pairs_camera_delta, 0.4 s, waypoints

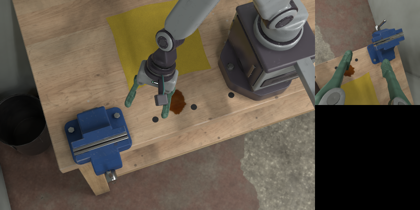R -24 1 1063, -23 65 73, -96 -29 -5, 77. Camera 1207, 4 -34 -94

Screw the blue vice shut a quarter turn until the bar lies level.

position x=-26 y=+20 z=+20 rotation rx=+4.0 ry=+3.4 rz=+16.7 grip=-16
